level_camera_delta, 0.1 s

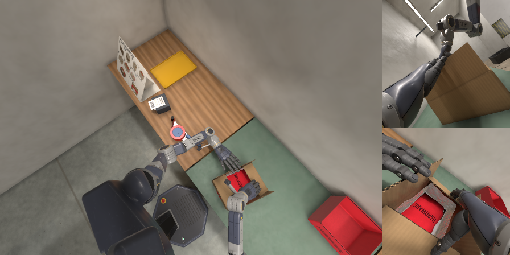R 261 1112 9, 0 100 0, 86 0 50, 96, tips 15 -31 112, 21 124 112, 4 125 113, -13 125 110, -29 121 89. L 179 1127 143, 42 66 -62, -38 75 55, 29, tips 56 -104 74, 27 -143 97, 4 -153 102, -18 -144 97, -40 -123 85. Base. Camera 1266, -4 94 33, 100 4 0

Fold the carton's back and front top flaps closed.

R499535500500500500499t500500500i500500500m500500500r500500500l500500500 L500511500501500500501t500500500i500500500m500500500r500500501 B500500500
